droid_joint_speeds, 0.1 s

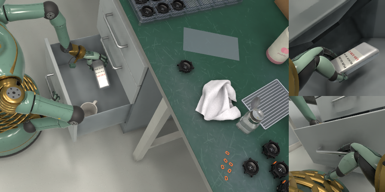R joints 73 23 5 133 -61 92 14, 206 -55 124, 0 84 -54, 100 1 1, 70, tips 13 -2 105, 18 81 105, 4 81 105. L joints 98 -6 13 88 -4 47 2, 493 36 103, 30 -27 -91, -94 10 -34, 52, tips 13 -7 105, 17 -71 105, 3 -72 105. Torso joints 100. Camera 83 -775 1509, 35 36 -86, 90 -39 20

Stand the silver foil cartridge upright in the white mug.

[0.00, 0.00, 0.00, 0.00, 0.00, 0.00, 0.00, 0.13, 0.000, 0.000, 0.000, 0.000, 0.000, 0.000, 0.000, 0.000, 0.000, 0.07, -0.02, -0.04, 0.14, -0.61, 0.39, -0.07, 0.54, 0.000, 0.000, 0.000, 0.000, 0.000, 0.000, 0.000, 0.000, 0.000, 0.000]
